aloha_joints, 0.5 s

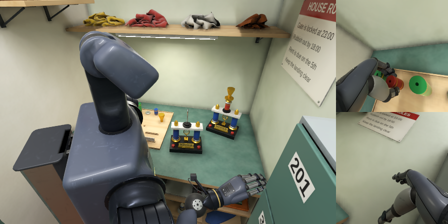R joints -11 13 -38 128 -70 -45 64, 469 -83 1013, 84 -2 -54, 54 -2 84, 96, tips 15 -12 123, 21 106 124, 4 106 125, -13 107 122, -28 104 102. L joints -24 52 62 57 21 -66 43, 132 882 892, 0 0 -100, 19 -98 0, 23, tips 16 -27 124, 24 -65 125, 6 -66 125, -10 -42 57, -22 -41 51. Torso joints 755. Base. Camera 78 -360 1602, 24 80 -55, 96 -29 -1
[-0.422, 0.914, 1.075, 1.003, 0.358, -1.150, 0.759, 0.24, 0.016, -0.027, 0.124, 0.024, -0.065, 0.125, 0.006, -0.066, 0.125, -0.010, -0.042, 0.057, -0.022, -0.041, 0.051, -0.187, 0.224, -0.668, 2.236, -1.229, -0.783, 1.109, 1.00, 0.015, -0.012, 0.123, 0.021, 0.106, 0.124, 0.004, 0.106, 0.125, -0.013, 0.107, 0.122, -0.028, 0.104, 0.102, 0.755, 0.000, 0.000, 0.000]

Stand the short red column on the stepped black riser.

[-0.559, 0.858, 1.208, 1.400, 0.469, -1.372, 0.659, 0.08, 0.017, -0.048, 0.118, 0.023, -0.055, 0.122, 0.005, -0.055, 0.121, -0.010, -0.042, 0.057, -0.021, -0.041, 0.051, -0.185, 0.223, -0.669, 2.239, -1.223, -0.786, 1.102, 1.00, 0.015, -0.012, 0.123, 0.021, 0.106, 0.124, 0.004, 0.106, 0.125, -0.013, 0.107, 0.122, -0.028, 0.104, 0.102, 0.753, 0.000, 0.000, 0.000]
